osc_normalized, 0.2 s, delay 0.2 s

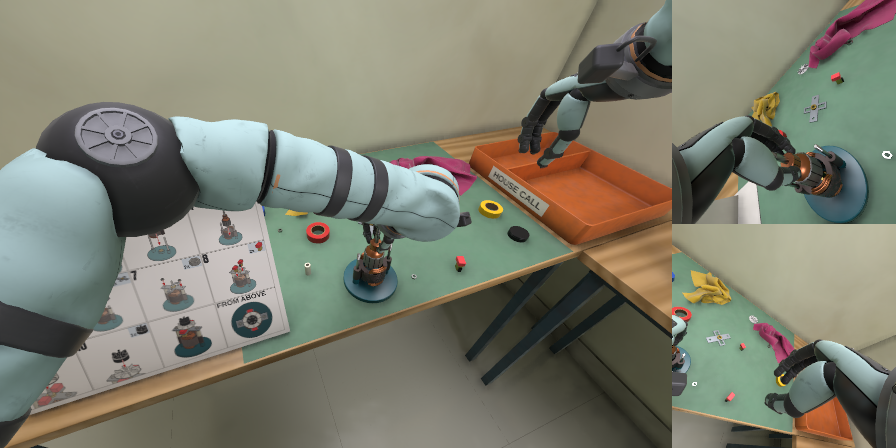R 479 -309 328, 0 0 -100, 99 -13 0, 22, tips 12 22 104, 20 57 105, 5 57 105. L 523 -130 121, 1 1 -100, -96 -28 -1, 14, tips 12 -26 104, 20 -52 105, 4 -54 105. Base. Camera 175 -11 507, 72 -8 -69, -10 -100 2

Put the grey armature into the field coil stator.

[0.000, 0.000, 0.000, 0.000, 0.000, 0.000, 0.45, 0.000, 0.000, 0.000, 0.000, 0.000, 0.000, 0.000, 0.000, 0.000, 0.000, 0.000, 0.000, 0.000, 0.000, 0.000, 1.00, 0.000, 0.000, 0.000, 0.000, 0.000, 0.000, 0.000, 0.000, 0.000, 0.000, 0.000, 0.000]
